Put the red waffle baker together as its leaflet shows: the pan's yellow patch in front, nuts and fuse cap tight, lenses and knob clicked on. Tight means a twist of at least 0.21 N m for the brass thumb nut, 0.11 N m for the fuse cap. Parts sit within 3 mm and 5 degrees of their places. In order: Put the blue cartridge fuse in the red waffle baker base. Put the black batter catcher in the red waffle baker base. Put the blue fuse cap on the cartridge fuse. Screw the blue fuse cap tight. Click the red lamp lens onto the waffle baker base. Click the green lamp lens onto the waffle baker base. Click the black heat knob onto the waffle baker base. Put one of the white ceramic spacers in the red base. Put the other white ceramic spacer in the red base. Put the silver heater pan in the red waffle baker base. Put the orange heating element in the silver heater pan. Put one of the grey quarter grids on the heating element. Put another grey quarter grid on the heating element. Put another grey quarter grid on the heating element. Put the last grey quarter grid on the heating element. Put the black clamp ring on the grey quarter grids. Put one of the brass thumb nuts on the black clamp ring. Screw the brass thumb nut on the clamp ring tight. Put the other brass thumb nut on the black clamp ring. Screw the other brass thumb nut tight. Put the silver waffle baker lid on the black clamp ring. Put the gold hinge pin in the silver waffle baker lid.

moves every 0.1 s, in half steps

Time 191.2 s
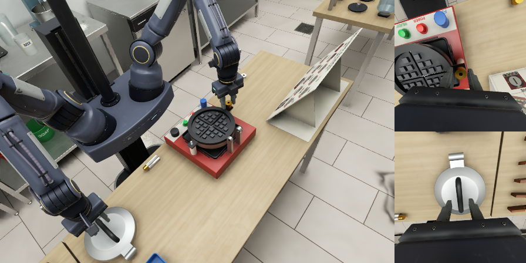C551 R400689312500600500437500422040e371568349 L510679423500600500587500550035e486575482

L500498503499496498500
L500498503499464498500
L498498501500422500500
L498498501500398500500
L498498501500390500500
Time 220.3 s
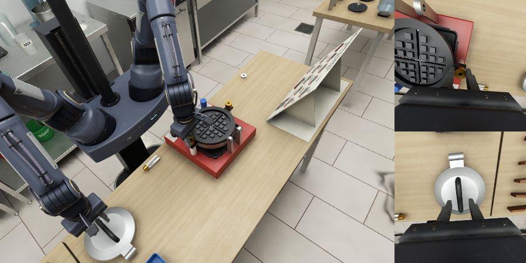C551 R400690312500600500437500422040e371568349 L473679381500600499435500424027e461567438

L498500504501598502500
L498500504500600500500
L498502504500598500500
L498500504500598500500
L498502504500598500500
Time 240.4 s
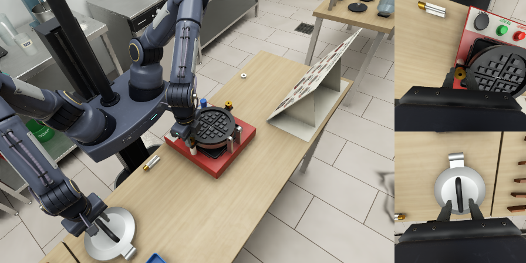C551 R400689312500600500437500422040e371568349 L473680381500600500551500586025e487580446

L500500503500610500500
L500500503500606500500
L500500503500592500500
L500500503500578500500
L500500503500558500500
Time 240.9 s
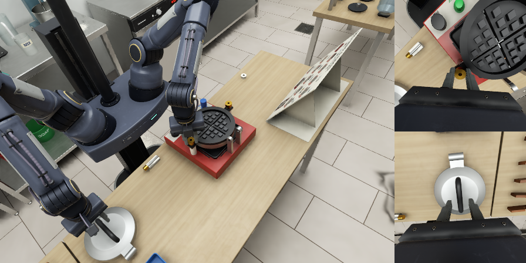C551 R400689312500600500437500422040e371568349 L473680381500600500600500507025e492586448

L498500501500540500500
L498500501500522500500
hold
hold
L498500501500502500511
hold
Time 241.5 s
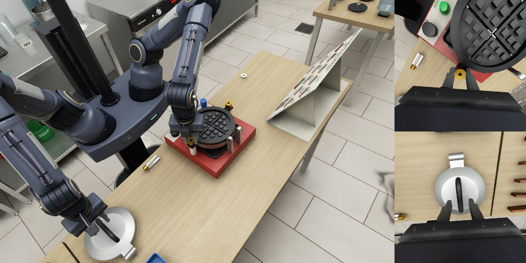C551 R400689312500600500437500422040e371568349 L473680381500600500599500488025e493587448

hold
hold
hold
L500498503
R500500503 L500496503
R500508503 L500480503
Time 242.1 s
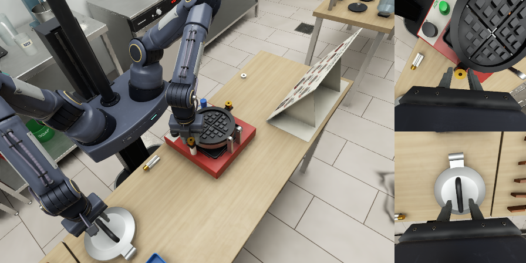C551 R400690312500600500437500422040e371568349 L473680381500600500599500487036e493587448

R500520503 L501464504499498498500
R500530503 L508458514499486498500
R500536503 L519462528500472500500e494480541
R500534503 L540472550500450503500
R500526503500500500460 L554482569500428500500
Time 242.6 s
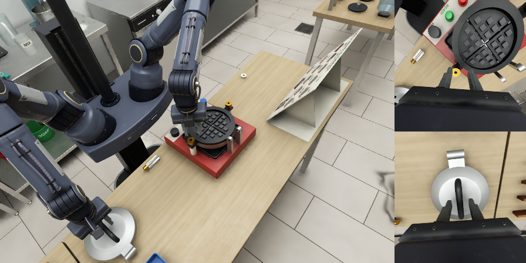C551 R400697312500600500437500422040e375572344 L477671386500600500600500508036e491582457

R498512501 L562488579500418500500
L563490580500416500500
L565492579500416500500
L566492581500412500500
L565496579500414500500
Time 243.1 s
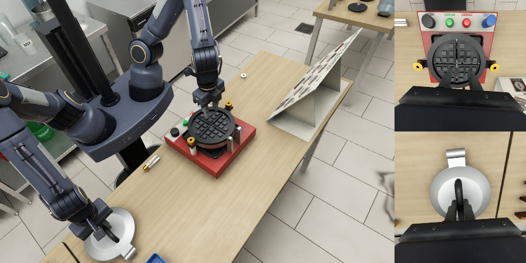C551 R400699312500600500437500422016e376573343 L494669407500600499566500575036e484573475

L565498579500416500500
L566500581500416500500
L566504581502414499500
L565510579502414499500
L566514581500414500500
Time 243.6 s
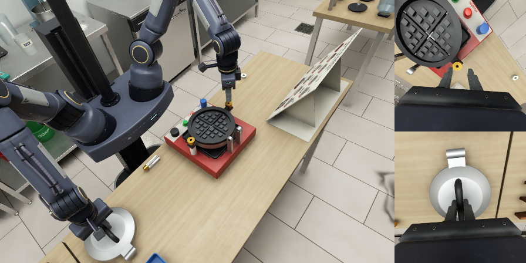C551 R400699312500600500437500422016e376573343 L512670427500600500493500600036e477570484

L565518579500416500500
L565524579500416500500
L559524575500420500500
L554524569500426500500
L538522549502448499500
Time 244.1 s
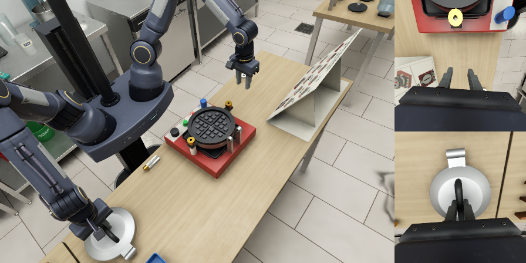C551 R400699312500600500437500422016e376573343 L528676447500600499428500569036e479571487

L520520525502474499500
L506512511502490499500
hold
L498500501500500500500
hold
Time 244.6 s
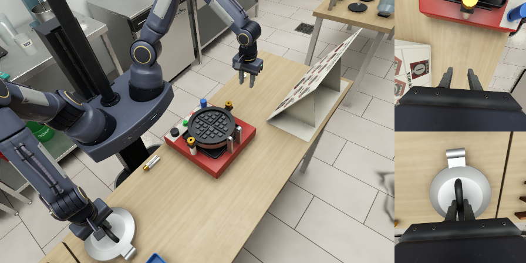C551 R400699312500600500437500422016e376573343 L531679450500600500420500560036e481573487

R500496503
R500480503 L497498500
R505460506
R524432524
R544414547
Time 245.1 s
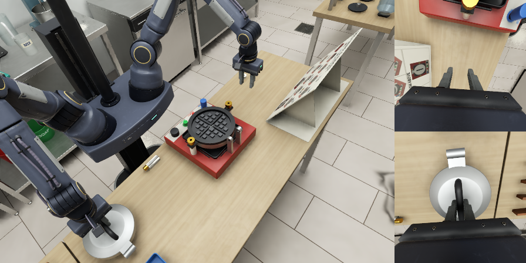C551 R402692314500600500437500423016e374569348 L531679450500600500420500560036e481573487

R565402566
R574404574
R579408578499502498500
R580412579
R580418579
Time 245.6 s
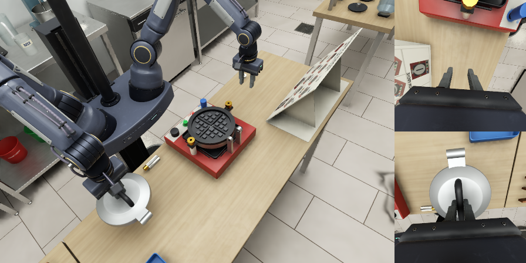C551 R419671330499600499436499423016e368561362 L531679450500600500420500560036e481573487

R587424584502500499500
R592440591
R595460595
R597480597500502500500
R595490595
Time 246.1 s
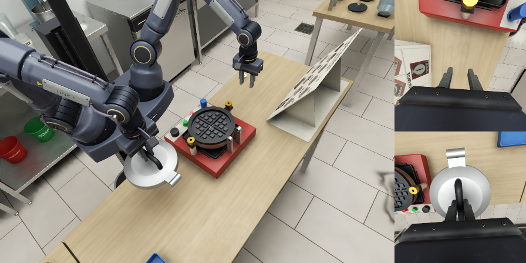C551 R445657355499600500435499424015e378560367 L531679450500600500420500560036e481573487

R598494599
R597496597500500497500
R598496599
R595494595502502499500
R597494597
